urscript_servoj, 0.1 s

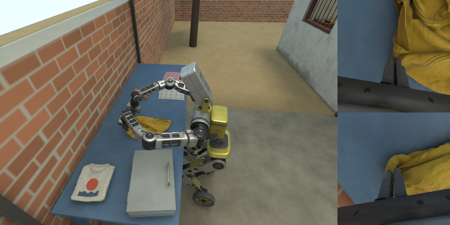R joints 108 4 -119 53 -64 67 128, 609 -26 54, 23 9 -97, -97 -9 -24, 4. L joints 98 29 -96 72 97 -71 -43, 596 121 58, 26 -22 -94, -97 -9 -24, 2. Torso joints 240. Base. Camera 46 952 1013, 19 -74 -65, -97 -24 -1
servoj([1.8781, 0.0629, -2.0715, 0.9200, -1.1241, 1.1650, 2.2260]) # right
rq_move(245) # right
servoj([1.7146, 0.5033, -1.6763, 1.2588, 1.6849, -1.2315, -0.7584]) # left
rq_move(249) # left
set_torso([0.240])
set_base([0.000, 0.000, 0.0000])

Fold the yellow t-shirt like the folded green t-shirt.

servoj([1.8611, 0.0513, -2.0701, 0.8891, -1.1202, 1.1724, 2.2096]) # right
rq_move(255) # right
servoj([1.7107, 0.4869, -1.6842, 1.2405, 1.6794, -1.2409, -0.7525]) # left
rq_move(248) # left
